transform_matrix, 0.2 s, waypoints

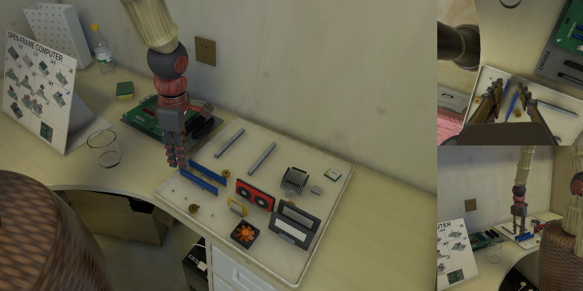R 461 -158 864, 0 1 -100, 100 7 0, 35. Base. Camera -2 -407 1379, 70 21 -68, 29 -96 0
matrix: -0.072 0.997 0.000 0.461 0.997 0.072 0.014 -0.158 0.014 0.001 -1.000 0.864; gripper: 0.035
base: 0.000 0.000 0.000

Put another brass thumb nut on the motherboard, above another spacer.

matrix: -0.331 0.943 -0.006 0.412 0.943 0.331 0.005 -0.191 0.006 -0.004 -1.000 0.863
